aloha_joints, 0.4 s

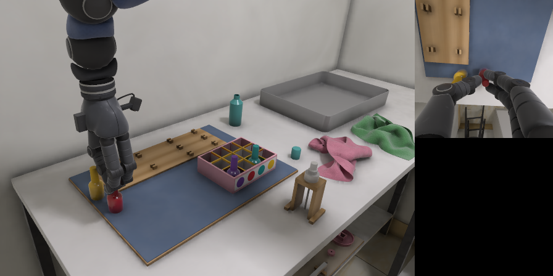R joints 112 -12 -114 88 -63 25 -12, 650 306 85, -4 -1 -100, -92 -39 4, 5, tips 0 -16 177, 15 9 178, -15 14 178. Torso joints 576. Camera 65 333 486, 82 -32 -48, -35 -93 3
[1.951, -0.206, -1.991, 1.529, -1.092, 0.431, -0.217, 0.03, 0.000, -0.016, 0.177, 0.015, 0.009, 0.178, -0.015, 0.014, 0.178, 0.576]

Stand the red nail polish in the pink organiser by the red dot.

[1.976, -0.182, -1.978, 1.556, -1.100, 0.445, -0.216, 0.00, 0.000, -0.011, 0.175, 0.015, 0.008, 0.177, -0.015, 0.010, 0.177, 0.576]
